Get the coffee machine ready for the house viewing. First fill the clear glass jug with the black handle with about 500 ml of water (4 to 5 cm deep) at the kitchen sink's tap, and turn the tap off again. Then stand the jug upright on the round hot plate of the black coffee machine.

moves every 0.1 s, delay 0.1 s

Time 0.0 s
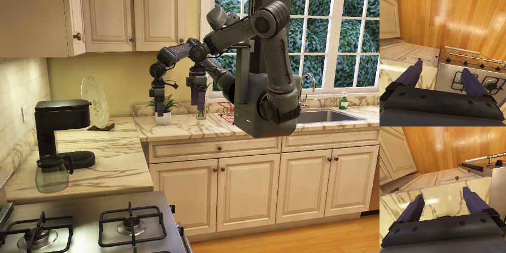C515 R463586636500600500523500403094e506506696 L510564571500600500523500403094e566481513

hold
B505498495
B516493484
B528487472
B532485468
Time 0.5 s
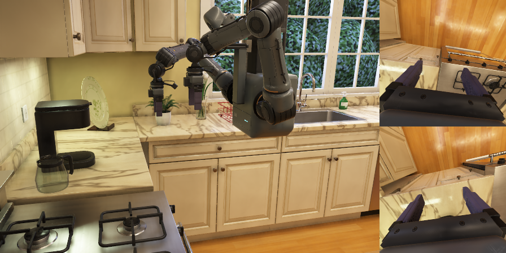C515 R460586641500600500520500402094e505506699 L505565574500600500520500402094e561481514

B525489475
B511495489
hold
hold
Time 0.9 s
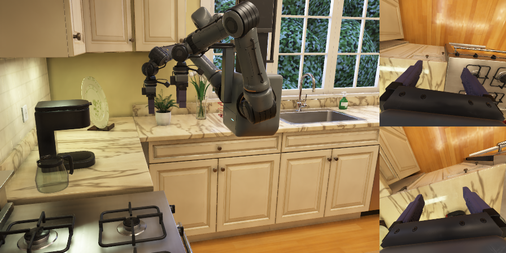C515 R452586650500600500514500401094e501506707 L493564581500600500514500401094e544481519

hold
hold
hold
R500500500500499500460 L500500500500500500460
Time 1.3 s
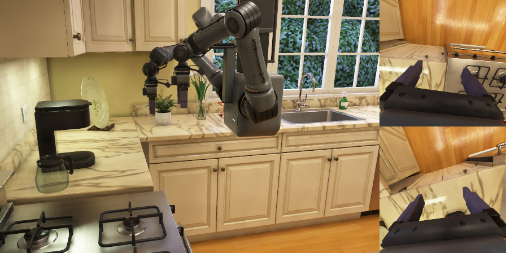C515 R453586650500600500514500401094e502506706 L494564581500600500514500401094e545481518

R501501499500496501460 L497501503502500500460
R502502497500492502460 L494503507504499500460
R503504495501485503500 L490506512508499499500
R504506493501478504466 L486508517511499499460
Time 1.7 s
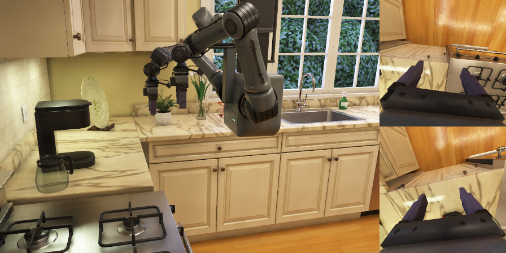C515 R454587649498600500524501403071e502506706 L492565583500600504515504401083e543482517

R505507490501472505500 L482509520514497499460
R506507489502468505500e503495498 L479509522516496499473
R505506488503467506500e503494496 L478509522517495498500
R504504487502467506500e503496497 L477508521518494497500
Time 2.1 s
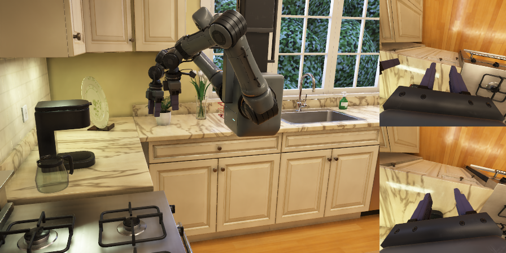C515 R456590645490600501563507423051e502505706 L484569592502597526520525405034e532489511

R503504486502467506500e501499499 L476507520519493497500
R502503486503467507500e495505501 L475506519519492497500
R501501485504467507500e494506501 L474505516518491496500
R501500485504467507500e498501499 L472504513518490495500
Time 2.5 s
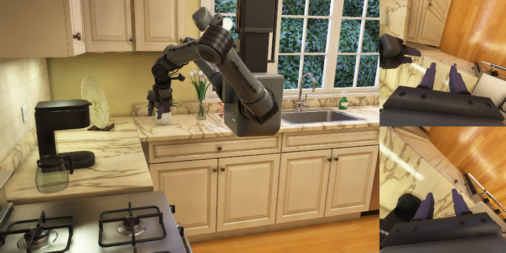C515 R457591638481598498591517463044e502505705 L473572601503585552532548419034e521501503

R500500485504467508500e501497498 L470504511519488494500
R499499484504468509500e501496497 L468504509519487494500
R498498483505468509500e500497496 L466504506519487494500
R497496482505468509500e501497496 L464504502519486493500
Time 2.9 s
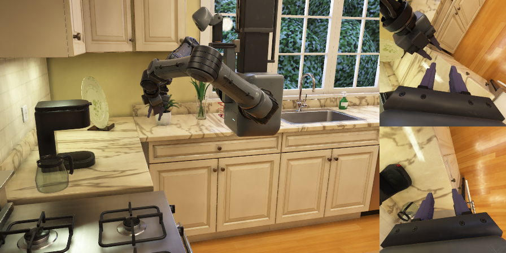C515 R457591631471595492595530513044e501504704 L460574606499568574551564442034e513515496

R496496482505468509500e501496496 L462505498518484491500
R495495482506468510500e500496496 L460507495518483491500
R493494481506469512500e500497495 L457509491519482491500
R492494480506469512500e500498495 L456512487519482490500
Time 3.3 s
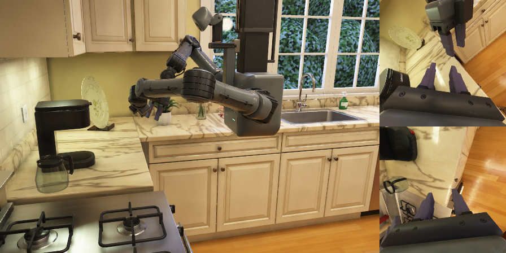C515 R454589623463591484571539558044e501502702 L442577605487546588570567476034e508532490

R491493479507469513500 L455514483518481489500
R489492479508470514500 L455518479518480488500
R488491478508471515500 L455522475518478488500
R486491478509471516500 L455526471517477487500
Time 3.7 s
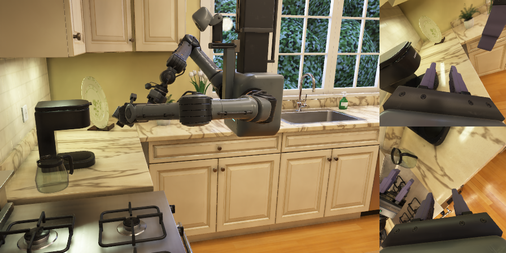C515 R450586614454585475529541587044e501501699 L422584597466525591583554516034e505550486

R484491477510472517500e497496489 L457531467517477487500
R482492477510473517500e497496488 L459535463517476487500
R480492476510473518500e495498488 L464540460517475486500
R478492477511475519500 L469543459516475486500
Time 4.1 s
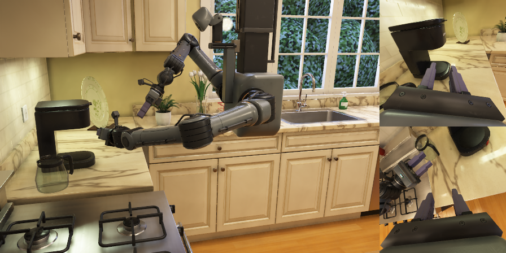C515 R442582604446577466480527594044e499500694 L403598582439514578578527556034e506567485

R479493479510478517500 L477541461514477488500
R481494481509482515500 L483537466511479490500
R486496487506488511500 L489527476508485493500
R491497492504492507500 L494517486505491495500e502507501
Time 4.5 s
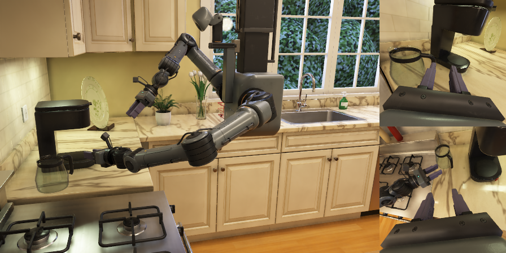C515 R433579595440569460448505585044e496500689 L394616566419513557558502582034e509581486

R495498496502496504500e496505501 L498508494502495497500
L499502498
L500500500
hold
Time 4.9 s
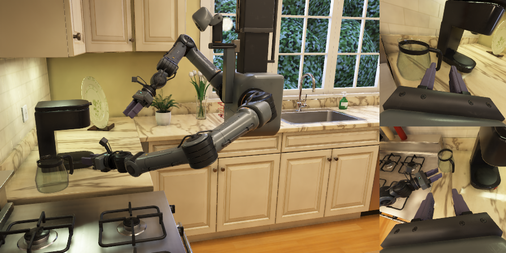C515 R432578594438567459444500583044e494502688 L393619563416514552553497585034e510583486

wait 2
L497501502
L494502503
L489504506
L484506507
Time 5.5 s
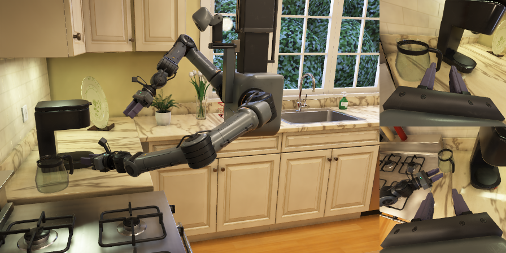C515 R432578594438567458444500583044e494502688 L391620564416514552553497585034e509583487

L479508510
L477509511500501501500
L477509512
L476509512
